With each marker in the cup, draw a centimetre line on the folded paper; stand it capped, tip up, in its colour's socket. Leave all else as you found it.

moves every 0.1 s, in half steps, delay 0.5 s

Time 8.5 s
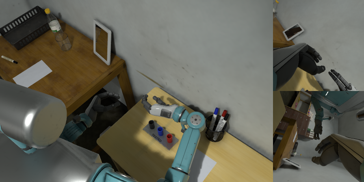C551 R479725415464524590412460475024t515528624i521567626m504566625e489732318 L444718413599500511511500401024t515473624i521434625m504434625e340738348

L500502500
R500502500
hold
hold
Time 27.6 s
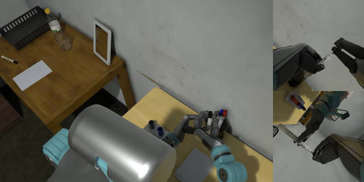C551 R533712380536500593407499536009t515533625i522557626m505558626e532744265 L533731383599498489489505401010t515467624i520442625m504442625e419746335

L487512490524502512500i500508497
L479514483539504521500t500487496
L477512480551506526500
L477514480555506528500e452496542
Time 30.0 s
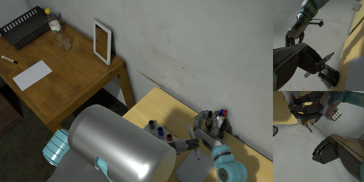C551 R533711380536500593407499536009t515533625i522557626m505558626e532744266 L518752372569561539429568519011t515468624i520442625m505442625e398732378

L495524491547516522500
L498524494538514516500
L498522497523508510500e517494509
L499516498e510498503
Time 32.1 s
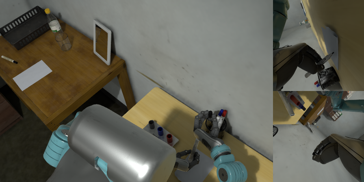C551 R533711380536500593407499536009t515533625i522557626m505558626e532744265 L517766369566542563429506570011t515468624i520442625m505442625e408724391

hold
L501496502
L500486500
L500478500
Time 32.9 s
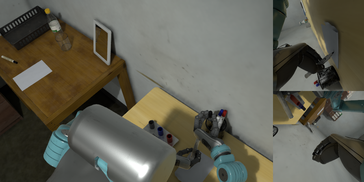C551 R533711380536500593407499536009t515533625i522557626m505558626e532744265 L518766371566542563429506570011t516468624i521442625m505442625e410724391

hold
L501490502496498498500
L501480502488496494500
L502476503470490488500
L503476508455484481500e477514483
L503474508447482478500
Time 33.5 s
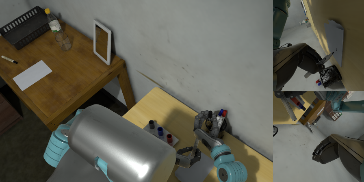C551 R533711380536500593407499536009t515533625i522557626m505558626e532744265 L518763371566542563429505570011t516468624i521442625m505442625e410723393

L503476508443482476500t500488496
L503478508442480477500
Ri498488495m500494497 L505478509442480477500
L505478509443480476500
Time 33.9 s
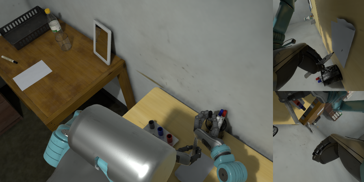C551 R533711380536500593407499536009t515533625i522557626m505558626e532744265 L519759371565547560426520565011t516468624i521442625m505442625e408723392

L503480510443480476500e483530445
L502480509443480476500e487530444
L502480509443480476500e492530443
L503480510443480476500e496530440
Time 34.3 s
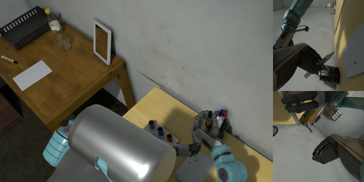C551 R533711380536500593407499536009t515533625i522557626m505558626e532744266 L519755372566558547425554539011t516467624i521442625m505442625e402728385

L505480509442480474500e501526439
L507478509442484474500e506524439
L510478510444490473500e510524441
L513478510444492470500e516522442
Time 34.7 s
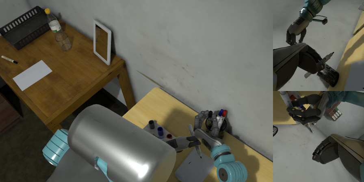C551 R533711380536500593407499536009t516533625i520557625m504557625e532744265 L520751374571563531433574502011t516467624i521442625m505442625e399734375

L516478511443492468500e522520440
L517476509443494468500e528518438
L516478508443494468500
L516478508444494470500
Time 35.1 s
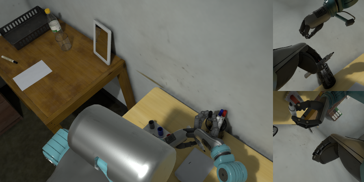C551 R533711380536500593407499536009t516533625i520557625m504557625e532744265 L522746375579559514449577462011t515467624i521442625m505442625e398740363

L516478508444494470500
L517480509444494470500
Rt501518494i500488496 L519484511444494470500
L521486517448494472500
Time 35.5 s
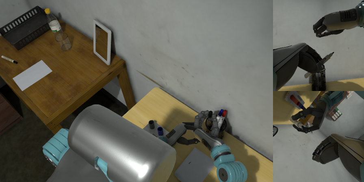C551 R533711380536500593407499536009t516533625i520557625m504557625e532744265 L525741377591542497468564430011t515467624i521442625m505442625e403744351

L522490521452496474500
L519492518463496478500
L514494512473496485500
R500500500 L508498507484498492500e512500499
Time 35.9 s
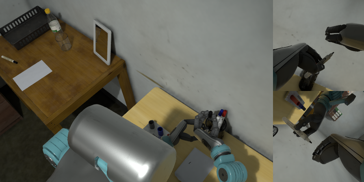C551 R533711380536500593407499536009t516533625i520557625m504557625e532744265 L529736378598518488482535408011t515467624i521442625m505442625e410746339

hold
L500500500
hold
hold
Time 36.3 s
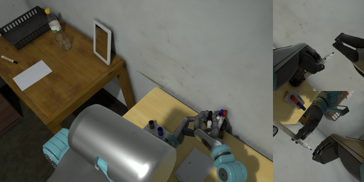C551 R533711380536500593407499536009t515533625i521557626m504557625e532744265 L533733382599497488489507401011t515467624i521442625m505442625e419746332

hold
R500504503494500495500
R500508503489500493500
R500512503
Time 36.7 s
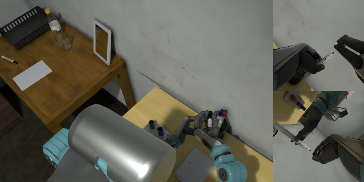C551 R533711380536500593407499536009t515533625i521557626m504557625e532744266 L534733382599494489489503401011t515467624i521442625m505442625e420746332

R500516500496500498500e492502496
R502522499
R500522500
R501522502
R501518502
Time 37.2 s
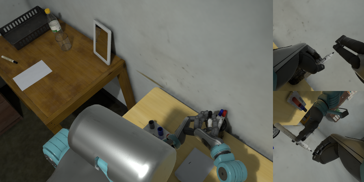C551 R533712380536502593407503536009t515533625i521557626m504557625e532744267 L534733382599495489489503401011t515467624i521442625m505442625e420746332

R500514500
R500508500
hold
hold
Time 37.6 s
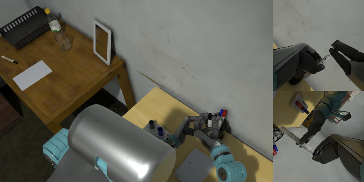C551 R533716380536504593407505536009t515533625i521557626m504557625e532744265 L534733382599495489489503401011t515467624i521442625m505442625e420746332

hold
hold
hold
Rt500509498i500494498m500498499
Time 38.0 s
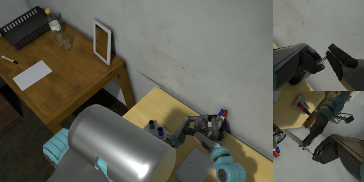C551 R533719380536504593407505536009t515533625i521557626m504557625e532744264 L534733382599495489489503401011t515467624i521442625m505442625e420746332

Rt499500500i500499500m500499500
Rt500499500i500501500m500501500
Rt500499500i500502500m500502500
Rt501499500i500502500m500502500
Rt500498500i500503500m500503500
Rt500494500i500508500m500507500
Rt500496499i500507499
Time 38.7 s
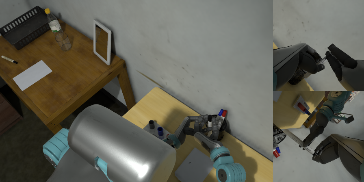C551 R533719380536504593407505536011t515532625i521558626m504558625e532744264 L534733382599495489489503401011t515467624i521442625m505442625e420746332

Rt500498499i500504499 Lt499488497
hold
hold
hold
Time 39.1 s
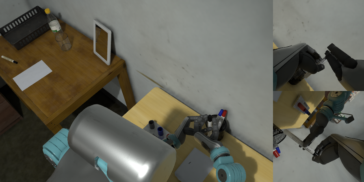C551 R533719380536504593407505536015t515530625i521560626m504560625e532744264 L534733382599495489489503401011t515467624i521442625m505442625e420746332

R499500496
R496500488
R492500476
R486500465
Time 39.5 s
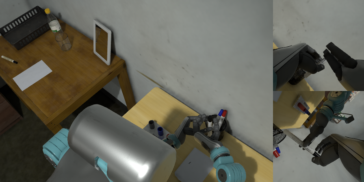C551 R533719380536504593407505536025t515527624i521566625m504566625e532744264 L534733382599495489489503401011t515467624i521442625m505442625e420746332

R486498463 L489500506
R490498470 L473502514
R494500482e487502483 L448504528500500503500
R497500492e488502491 L425506540
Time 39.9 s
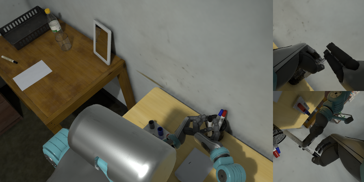C551 R533719379536504593407505536025t515527624i521566625m504566625e532744263 L534733382599495489489503401011t515467624i521442625m505441625e420746332

Re495502496 L410506547
L406506548498500501500
L407506549500500503500
L407506549500500503500
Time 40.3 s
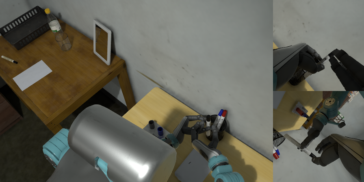C551 R530719373536504593407505536025t515527624i521566625m504566625e530744256 L531733383599495489489503401011t515467624i521442625m505441625e418746333

L407508549
L408506548498500501500
L410510547
L416514545500498503500
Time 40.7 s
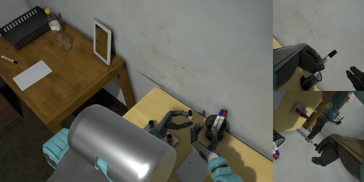C551 R530719372536504593407505536025t515527624i521566625m504566625e529744255 L514734393599496489489502401011t515467624i521442625m505441625e400744341

L425526540
L439536532
L454540526e493498488
L466534519t501488496i500506498e501502489
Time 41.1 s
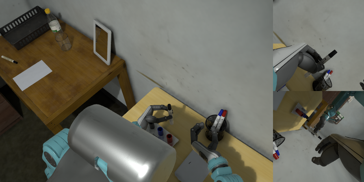C551 R530719372536504593407505536025t515527624i521566625m504566625e529744255 L495735403599498489489502401011t515467624i521442625m505441625e383738347

L480522510e502502493
L491510505e500500497
hold
hold
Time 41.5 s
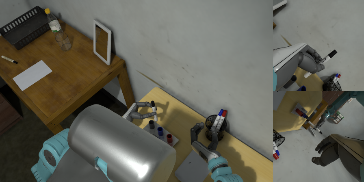C551 R530719372536504593407505536025t515527624i521566625m504566625e529744255 L479740411599500489489501401011t515467624i521442625m505441625e374732347

hold
hold
hold
L500504497497500500500
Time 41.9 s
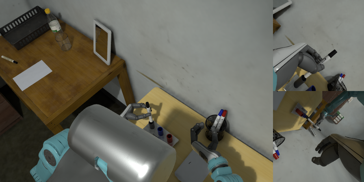C551 R530719372536504593407505536025t515527624i521566625m504566625e529744255 L474745414599499489489501401011t515467624i521442625m505441625e374732346

L500508497
L499510498497500500500
L500510500
L500516500
L500520500
L500514500
hold
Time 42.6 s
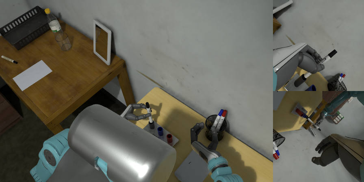C551 R530719372536504593407505536025t515527624i521566625m504566625e529744255 L474746414599499490490500401011t515467624i521442625m505441625e374732345

hold
hold
L500514500
L500530500
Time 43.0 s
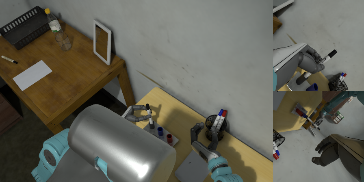C551 R530719372536504593407505536025t515527624i521566625m504566625e529744255 L474749413599499490490500401011t515467624i521442625m505441625e376733345

L500536500
L498532501
L500524500
L500514500
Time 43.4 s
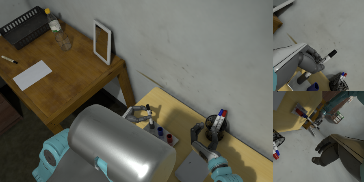C551 R530719372536504593407505536025t515527624i521566625m504566625e529744255 L474750413599499489489500401011t515467624i521442625m505441625e376734345

L500508500
hold
hold
hold
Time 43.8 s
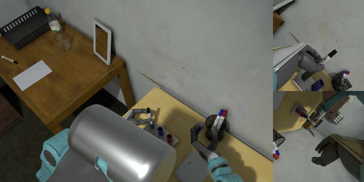C551 R530719372536504593407505536025t515527624i521566625m504566625e529744255 L474757414599499489489500401011t515467624i521442625m505441625e379736344

Lt500494498i500503499m500503499
Lt499500500i500501500m500501500
Lt500501500i500499500m500499500
Lt500501500i500498500m500498500
Lt500501500i500497500m500497500
Lt500502500i500497500m500497500
Lt500504500i500495500m500494500
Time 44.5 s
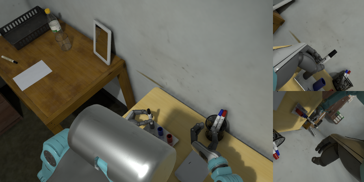C551 R530719372536504593407505536025t515527624i521566625m504566625e529744255 L474758414599499489489500401011t515468624i521442625m505441625e380736344

Lt500503500
Li500497500
hold
L502490499
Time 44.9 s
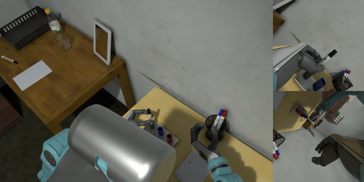C551 R530719372536504593407505536025t515527624i521566625m504566625e529744255 L474758414599499489489500401016t515470624i521439625m505439626e380736344

L508474497
L514454492500504500500
L520436490500510500500
L523428487500518500500
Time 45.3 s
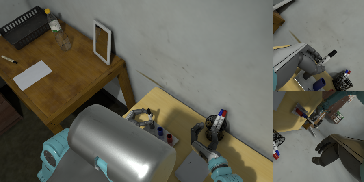C551 R530719372536504593407505536025t515527624i521566625m504566625e529744255 L474758414599499489489500401024t515473624i521434625m504433626e380736344

L523430487500528500500
L523432487500536500500e467448591
L523434487501538502500
L534446481501532502500
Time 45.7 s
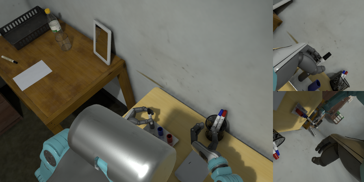C551 R530719372536504593407505536025t515527624i521566625m504566625e529744255 L476752412599499488488499401024t515473624i521434625m504433626e378735345

L550466474500522500500
L560484469500512500500
L555496473
L537506482500502500500
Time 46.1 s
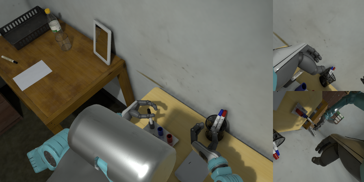C551 R530719372536504593407505536025t515527624i521566625m504566625e529744255 L480737409595499467467500405024t515473624i521434625m504433626e370726359

L517518489
L505528496
L502530499
L500528500
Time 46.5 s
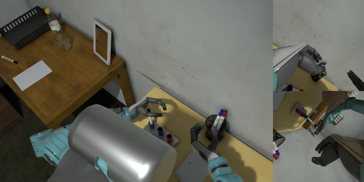C551 R530719372536504593407505536025t515527624i521566625m504566625e529744255 L490731403589500455455500411024t515473624i521434625m504433626e372721372

L500528500
L501530502
R500502503 L501528502
L500528500
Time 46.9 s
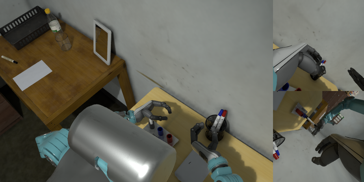C551 R530719372536504593407505536025t515527624i521566625m504566625e529744255 L494735401589500454454500411024t515473624i521434625m504433626e376724372

L500528503
L500528503
hold
hold
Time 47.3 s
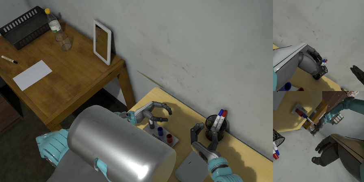C551 R530719371536503593407505536025t515527624i521566625m504566625e529744255 L494736401589505454454502411024t515473624i521434625m504433626e377724373

hold
R510508510498496504500 L497508502
R523518517496490508500 L495492504
R541530527494482515500 L498480504
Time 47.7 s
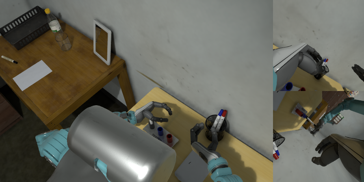C551 R530719371536503593407505536025t515527624i521566625m504566625e529744255 L494737401589507455454503411024t515473624i521434625m504433626e376723374

R552538531492476519500e586468519 L502472499
R559544533492474522500e570470532 L511464491495496491500
R560544535492474522500e548478546 L523462484498492494500
R560544535490472523500 L545472470498484497500
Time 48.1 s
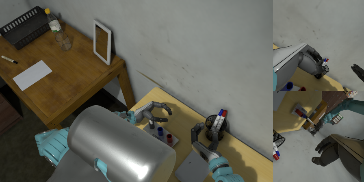C551 R531720372534505594406503534025t515527624i521566625m504566625e530744255 L494737401589507454454501411024t515473624i521434625m504433626e376723374

R558542536491472525500 L567484456499476498500
R558542536490474523500 L580492446500472500500e572570449
R554544537492476522500 L581494445500472500500e587572435
R538544539494482515500 L581496448500472500500e596566421
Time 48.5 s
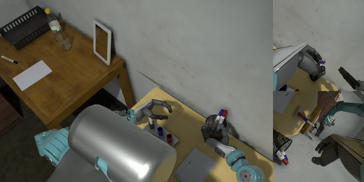C551 R541729379517514598402492518025t515527624i521566625m504566625e545738259 L495731400590501456456500410024t515473624i521434625m504433626e375723374

R519544541495490509500 L576498451500472500500e599556408
R507536535495496504500 L556504462500480500500e576536421
R501526524 L534510476500488500500e547520443
R498514514 L514510489
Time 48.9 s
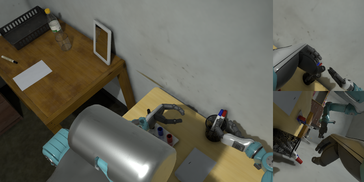C551 R552737386495521598403477500025t515527624i521566625m504566625e552735273 L509727392596500471471500404024t515473624i521434625m504433626e385732367

hold
L500500500
hold
hold
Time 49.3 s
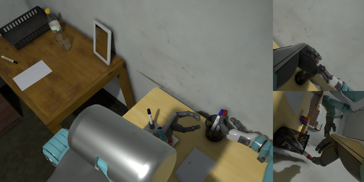C551 R556745394486522597405470493025t515527624i521566625m504566625e554729289 L523727383599500488488500401024t515473624i521434625m504433626e403744350

hold
hold
hold
R501502504
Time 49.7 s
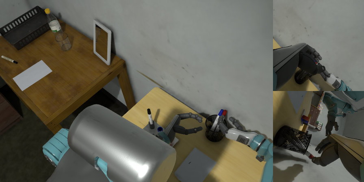C551 R555746395487523596405470494025t515527624i521566625m504566625e553728291 L524728383599500489489500401024t515473624i521434625m504433626e406745347

R500504510
R498506517502500499500
R497508522
R497506525
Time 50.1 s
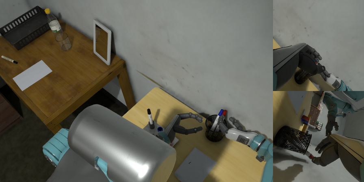C551 R555746395487523596405470494025t515527624i521566625m504566625e553728291 L524728383599500489489500401024t515473624i521434625m504433626e406745347

R496506524
R498504517
R497502512
R501502507
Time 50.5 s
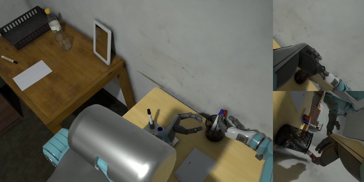C551 R555747397487522597405471494025t515527624i521566625m504566625e553728293 L524728383599500489489500401024t515473624i521434625m504433626e406745347

hold
hold
hold
hold
